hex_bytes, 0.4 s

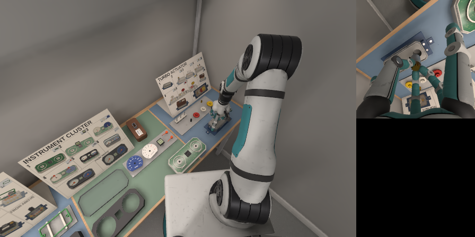R 246 797 554, 0 100 0, -73 0 68, 15, tips 0 -15 146, 94 -30 144, 9 13 146, -9 12 146, -100 -33 140. Camera 1763, 0 83 56, 100 0 0

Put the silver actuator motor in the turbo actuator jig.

83580788D81E80488CFF7800800800800800800800800800800800800800800800
